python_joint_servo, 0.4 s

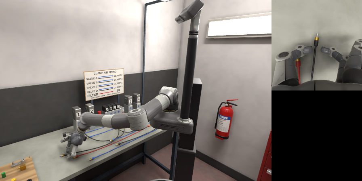R joints -77 95 -75 94 -36 -70 -148, 671 369 9, 42 30 -86, 72 -68 12, 24, tips 0 -25 157, 30 122 160, 0 22 160, -30 119 162. Torso joints 882. Base. Camera -36 1106 720, 29 -92 -27, -95 -30 2
arm.servo_j([-1.351, 1.654, -1.317, 1.642, -0.633, -1.221, -2.590])
arm.gripper.move(0.024)
arm.move_thumb(0.000, -0.025, 0.157)
arm.move_index(0.030, 0.122, 0.160)
arm.move_middle(0.000, 0.022, 0.160)
arm.move_ring(-0.030, 0.119, 0.162)
torso.move(0.882)
base.move(0.000, 0.000, 0.000)

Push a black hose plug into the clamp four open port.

arm.servo_j([-1.358, 1.661, -1.312, 1.647, -0.629, -1.216, -2.596])
arm.gripper.move(0.017)
arm.move_thumb(0.000, -0.021, 0.158)
arm.move_index(0.030, 0.125, 0.157)
arm.move_middle(0.000, 0.018, 0.160)
arm.move_ring(-0.030, 0.124, 0.157)
